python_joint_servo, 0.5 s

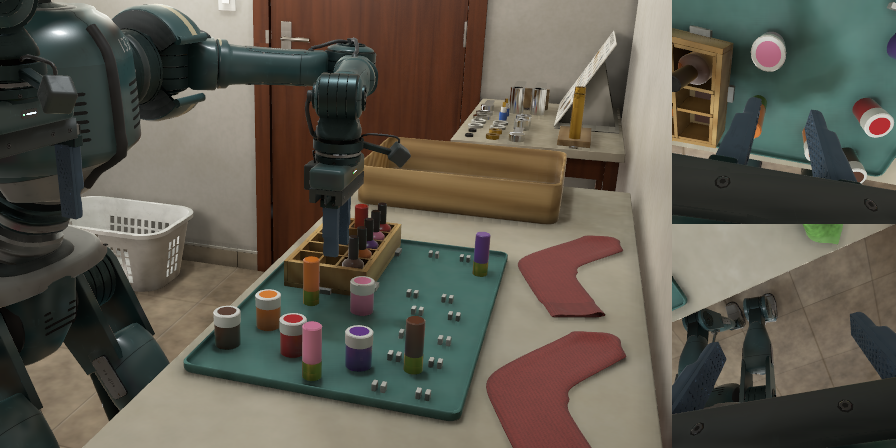R joints 118 76 -89 128 -67 107 -124, 310 -301 270, 0 0 -100, 0 -100 0, 110. L joints 85 43 -86 113 -93 92 80, 411 150 121, 0 0 -100, 18 -98 0, 40. Torso joints 383. Base. Camera 886 -786 520, -43 84 -33, 89 46 2
right.servo_j([2.053, 1.326, -1.560, 2.233, -1.172, 1.869, -2.173])
right.gripper.move(0.110)
left.servo_j([1.491, 0.746, -1.507, 1.971, -1.618, 1.605, 1.399])
left.gripper.move(0.040)
torso.move(0.383)
base.move(0.000, 0.000, 0.000)

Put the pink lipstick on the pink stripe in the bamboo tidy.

left.servo_j([1.481, 0.351, -1.518, 1.645, -1.653, 1.597, 1.465])
